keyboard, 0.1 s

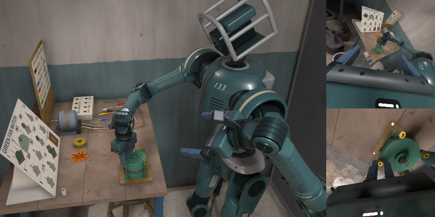R -157 864 1027, -1 100 0, 56 1 83, 18. L 88 468 665, -64 43 63, 49 -40 77, 110. Base. Camera 973, 0 51 86, 100 0 0

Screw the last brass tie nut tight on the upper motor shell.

R> q12
